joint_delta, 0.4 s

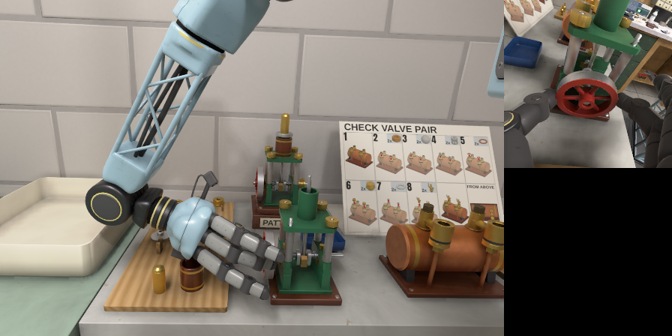R joints -55 87 20 68 -52 101 -112, 408 437 66, 23 -91 -33, -91 -33 26, 75, tips 0 -52 176, 30 95 176, 0 46 177, -30 94 176. Torso joints 773. Base. Camera -63 310 376, 91 29 -29, 32 -95 4

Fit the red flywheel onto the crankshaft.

R506495498515499492504501t500499500i500500500m500500501r500500500 B500500500
